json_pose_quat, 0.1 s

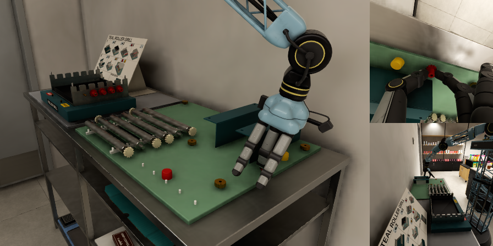R 431 -709 42, 2 22 -97, -100 10 0, 11, tips 0 -18 175, 30 117 163, 0 16 177, -30 113 167. Base. Camera -227 -853 384, 81 47 -36, 50 -86 0
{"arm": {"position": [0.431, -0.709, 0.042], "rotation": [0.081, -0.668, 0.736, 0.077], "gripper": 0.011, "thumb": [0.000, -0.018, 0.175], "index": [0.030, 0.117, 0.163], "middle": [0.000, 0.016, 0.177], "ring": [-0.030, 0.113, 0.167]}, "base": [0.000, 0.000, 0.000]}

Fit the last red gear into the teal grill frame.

{"arm": {"position": [0.431, -0.709, 0.043], "gripper": 0.000, "thumb": [0.000, -0.011, 0.173], "index": [0.030, 0.110, 0.169], "middle": [0.000, 0.006, 0.173], "ring": [-0.030, 0.110, 0.169]}}
